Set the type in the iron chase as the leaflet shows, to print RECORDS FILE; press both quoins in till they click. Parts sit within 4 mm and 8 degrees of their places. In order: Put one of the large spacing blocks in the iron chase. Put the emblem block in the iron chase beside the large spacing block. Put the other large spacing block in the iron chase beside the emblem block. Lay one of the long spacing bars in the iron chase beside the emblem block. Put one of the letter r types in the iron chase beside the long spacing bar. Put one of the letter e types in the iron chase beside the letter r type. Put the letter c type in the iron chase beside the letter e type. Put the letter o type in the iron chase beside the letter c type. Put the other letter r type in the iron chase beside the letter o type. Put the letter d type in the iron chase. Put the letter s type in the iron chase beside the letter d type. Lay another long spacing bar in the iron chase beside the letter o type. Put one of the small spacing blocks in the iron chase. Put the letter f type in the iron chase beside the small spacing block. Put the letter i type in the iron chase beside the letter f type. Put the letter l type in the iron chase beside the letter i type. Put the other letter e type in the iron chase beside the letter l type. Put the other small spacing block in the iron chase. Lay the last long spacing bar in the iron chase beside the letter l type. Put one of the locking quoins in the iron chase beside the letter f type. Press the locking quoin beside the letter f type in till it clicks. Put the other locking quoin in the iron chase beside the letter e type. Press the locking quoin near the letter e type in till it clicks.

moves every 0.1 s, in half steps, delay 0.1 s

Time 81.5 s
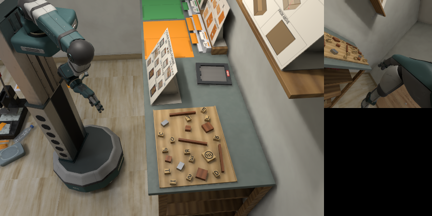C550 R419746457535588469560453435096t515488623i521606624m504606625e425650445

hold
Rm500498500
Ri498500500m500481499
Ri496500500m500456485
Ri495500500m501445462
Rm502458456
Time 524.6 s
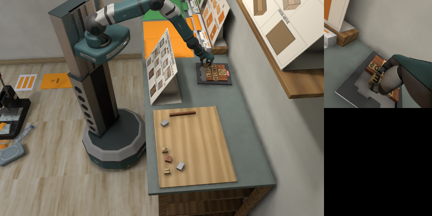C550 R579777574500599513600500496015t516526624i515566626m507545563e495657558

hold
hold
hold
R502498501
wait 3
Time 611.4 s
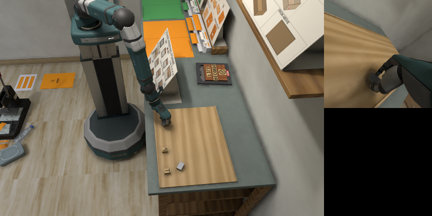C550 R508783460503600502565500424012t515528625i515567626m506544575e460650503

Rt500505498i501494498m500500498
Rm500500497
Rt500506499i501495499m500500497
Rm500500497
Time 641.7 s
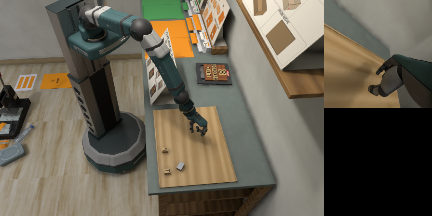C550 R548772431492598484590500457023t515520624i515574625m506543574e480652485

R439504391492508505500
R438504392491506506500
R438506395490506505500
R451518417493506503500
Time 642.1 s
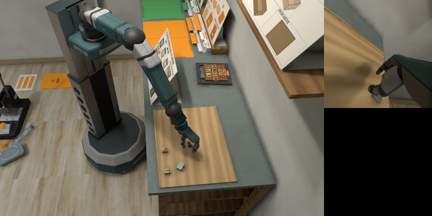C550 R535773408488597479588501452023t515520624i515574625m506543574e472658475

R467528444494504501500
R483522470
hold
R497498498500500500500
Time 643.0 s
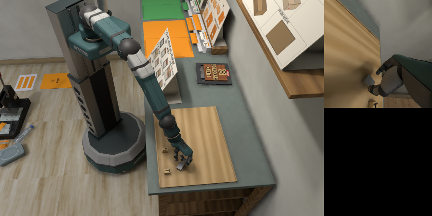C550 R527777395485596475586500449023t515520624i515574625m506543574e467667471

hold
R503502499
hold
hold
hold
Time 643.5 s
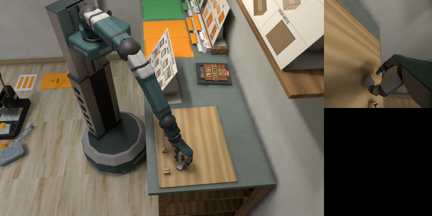C550 R528777395485596475586500449023t515520624i515574625m506543574e468667471

R497512498
R496524495
R497528493
R499526494498500499500
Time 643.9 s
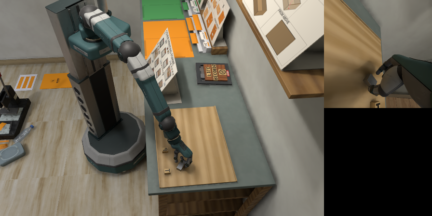C550 R527781394485596475586500449023t515520624i515574625m506543574e467670470

R499516497
hold
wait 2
Rt500505500i500495500
hold
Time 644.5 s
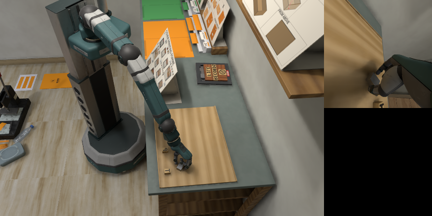C550 R527783393485596475586500449023t515520624i515574625m506543574e467674470

Ri500495500
Rt500504500i500495500
Ri500495500
Rt500504500i500495500
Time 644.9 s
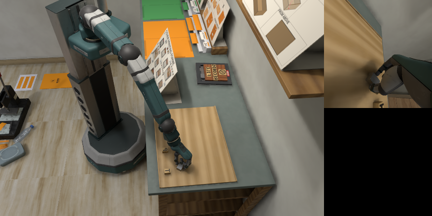C550 R527783393485596475586500449015t515525624i516568626m506543574e467674470

Rt500504500i500495500
Rt500502499i500497499m500500499
Rt500504499i500495498m500500497
hold
Rt500507499i500494499m500500497
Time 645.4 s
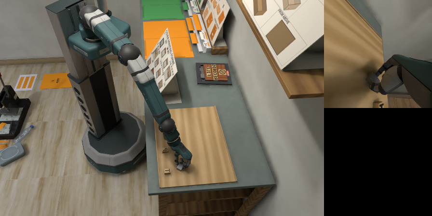C550 R527783393485596475586500449012t515527624i515565625m506544573e467674470

Rm500500497
Ri501494499m500500497
hold
Rm500500497
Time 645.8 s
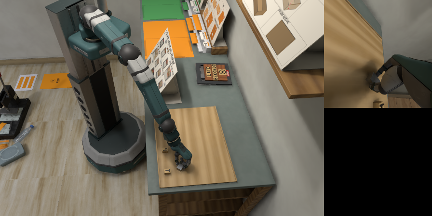C550 R527783393485596475586500449011t515528624i515564626m506544569e467674470

hold
R499502497
R499502497507510497500
R498500496517526487500
R497500493524540480500
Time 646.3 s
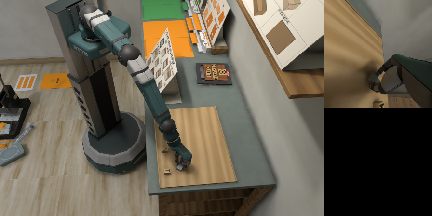C550 R527783393486596477585500447011t515528624i515564626m506544567e467675470

R497502493526544478500
R496502495524546477500
R495502497520546475500
R494502498518546471500
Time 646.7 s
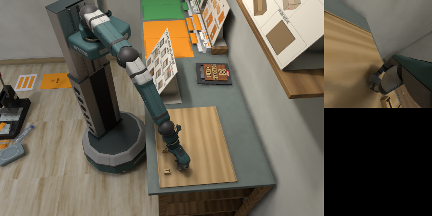C550 R527784393497600498564500423011t514528624i515564626m506544567e465677469

R492502497516546470500
R494502498512534477500
R497502498505516489500t503506499
R498492499
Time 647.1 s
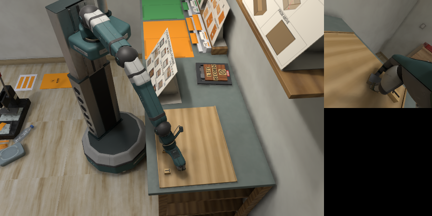C550 R526784393518598507537500407011t514528624i515564626m506544567e464675468

R500476500
R502460501497492505500
R503454502492476516500
R524462522493468519500
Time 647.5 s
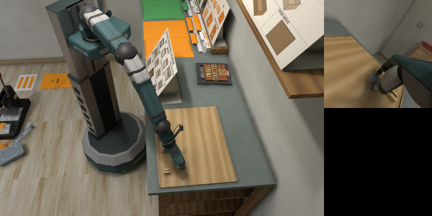C550 R526779393518598506537499407012t516527625i515564626m506544567e464670468

R555480556496474510500
R576494581501480503500t499506499
R583498593500482500500
R581498596501482498500
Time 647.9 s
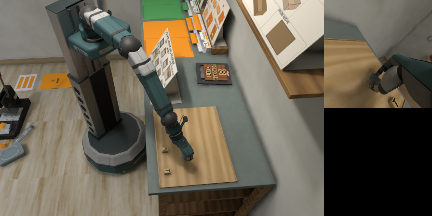C550 R536774403508600505554500416012t516527625i515564626m506544567e470664472

R577498598501482498500
R573500602503482499500
R571500604503484499500
R568498606501484498500
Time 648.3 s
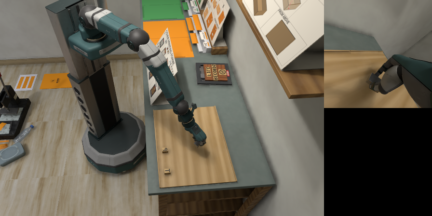C550 R552774424508599507565500424012t515527625i515564626m506544567e478661481

R563498610501482498500
R557498612501482498500
R553498614501482498500
R550498616503482499500
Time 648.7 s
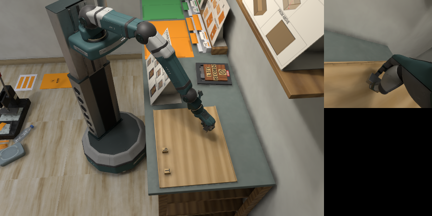C550 R565774447508599509575500433012t515527625i515564626m506544567e486658491

R547498617503482499500
R543498619501482498500
R535500621501482498500
R529498622503482499500
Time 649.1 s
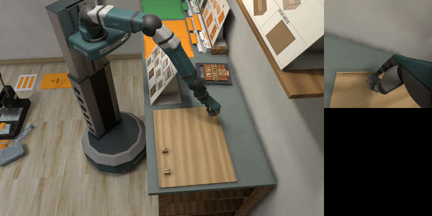C550 R575774471508599511583500444012t515527625i515564626m506544567e492656503

R526498623503482499500
R524498624503482499500
R517500627503482499500
R513498626503482499500
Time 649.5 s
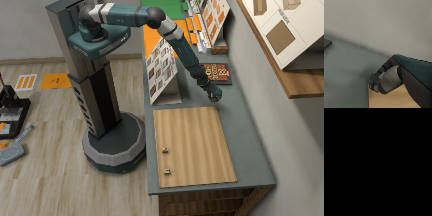C550 R581773497506599513590500456012t515527625i515564626m506544567e496654515

R508498626503482499500
R504498625503482499500
R495498627503480499500
R491498627501480498500
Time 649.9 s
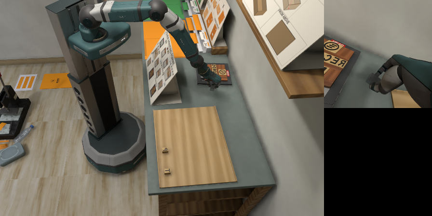C550 R582773524505599515595500468012t515527625i515564626m506544567e498652528

R488500625503480499500
R483498624503482499500
R476498624503482499500
R470498623502480501500
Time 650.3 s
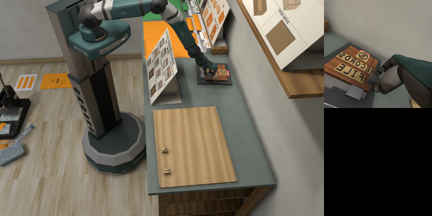C550 R580773550503599517598500482012t515527625i515564626m506544567e498650541

R467498623502480501500
R475498596503486499500
R488500549
R496500514502498501500
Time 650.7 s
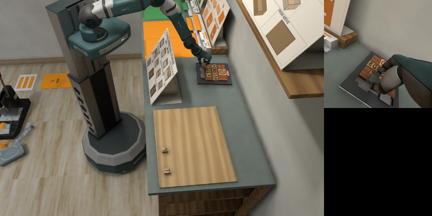C550 R574773574501598518600500495012t515527625i515564626m506544567e496648553

hold
hold
hold
hold
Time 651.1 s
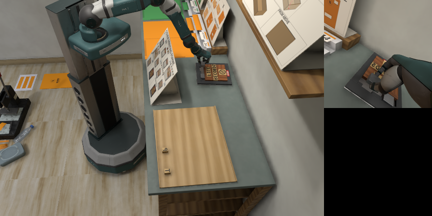C550 R573773576501598518600500496012t515527625i515564626m506544567e496648554

hold
hold
R508452503
R518402505
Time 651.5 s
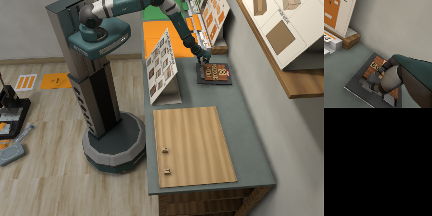C550 R573773576501598518600500496012t515527625i515564626m506544567e496648554

R523380505
R518390505
R512432503
R506476502
